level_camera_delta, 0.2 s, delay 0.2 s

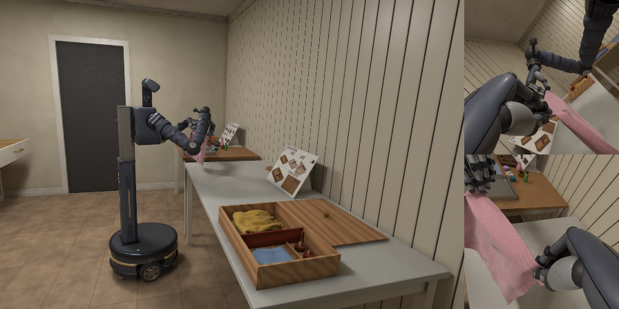R -190 287 2099, -22 96 19, 48 -6 87, 0, tips 15 42 124, 22 50 126, 2 48 126, -12 47 122, -28 49 109. L -309 288 2297, 38 65 -66, -11 74 66, 0, tips 13 -44 123, 22 -50 126, 2 -50 127, -13 -47 122, -28 -49 109. Base. Camera 605, 1 21 98, 100 -4 0

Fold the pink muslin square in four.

R497509498500500501501t506536479i497476488m504489494l500500500 L496509500495520496500t507465480i497522489m504514492r500500500l500499500 B500500500
